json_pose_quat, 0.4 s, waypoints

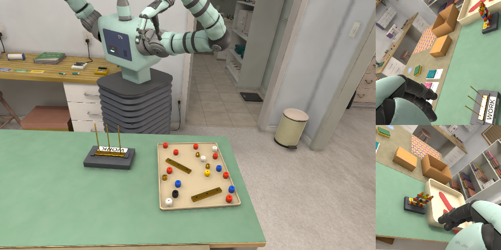R 406 4 473, 0 0 -100, 100 0 0, 81, tips 13 -10 103, 18 89 104, 3 90 105. L 334 432 383, 0 0 -100, -100 0 0, 71, tips 13 10 103, 15 -89 104, 3 -58 97. Base. Camera 882 936 536, -73 -44 -53, -56 82 9
{"right": {"position": [0.406, 0.004, 0.473], "rotation": [0.000, -0.707, -0.707, -0.001], "gripper": 0.081, "thumb": [0.013, -0.010, 0.103], "index": [0.018, 0.089, 0.104], "middle": [0.003, 0.090, 0.105]}, "left": {"position": [0.334, 0.432, 0.383], "rotation": [0.001, -0.707, 0.707, 0.000], "gripper": 0.071, "thumb": [0.013, 0.010, 0.103], "index": [0.015, -0.089, 0.104], "middle": [0.003, -0.058, 0.097]}, "base": [0.000, 0.000, 0.000]}

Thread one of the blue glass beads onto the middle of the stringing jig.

{"right": {"position": [0.405, 0.005, 0.474], "rotation": [0.001, -0.707, -0.707, 0.001]}, "left": {"position": [0.333, 0.433, 0.384], "rotation": [0.000, -0.707, 0.707, 0.000], "gripper": 0.061, "index": [0.014, -0.089, 0.104], "middle": [0.005, -0.037, 0.062]}, "base": [0.000, 0.000, -0.001]}
